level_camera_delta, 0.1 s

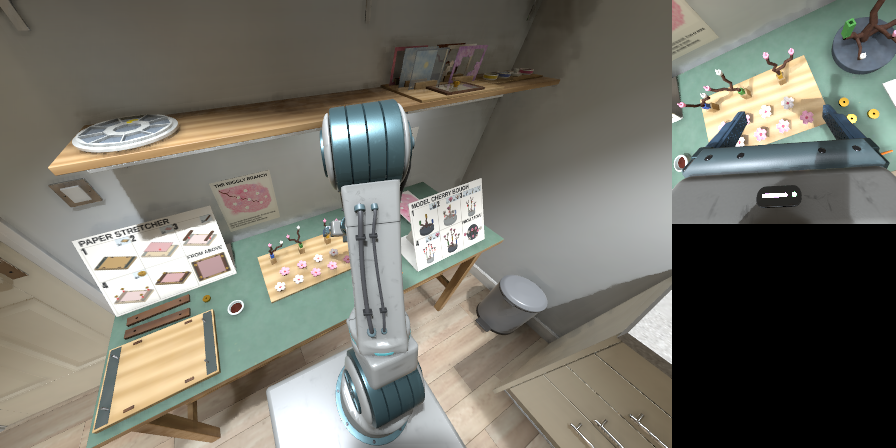R 18 593 578, -21 80 56, 97 12 19, 110. Camera 811, 0 69 73, 100 0 0

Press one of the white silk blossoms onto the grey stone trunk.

R460533510506477503500
